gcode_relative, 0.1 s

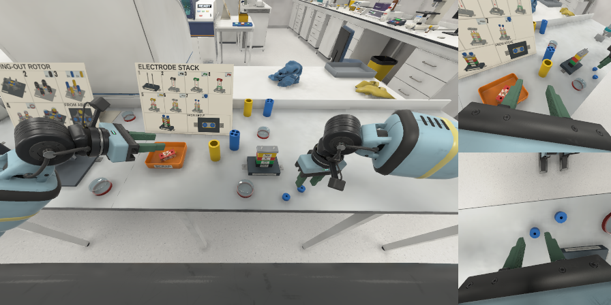R 430 -253 58, -1 0 -100, -11 99 0, 40. L 496 218 180, 57 -59 -57, -72 -70 0, 48. Base. Head 0 49. Camera 174 0 498, 66 0 -75, 0 -100 0

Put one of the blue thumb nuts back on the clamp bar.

T1 G91 G1 X0.1 Y0.5 Z-7.4 A0.0 B0.0 C0.3 S40.0
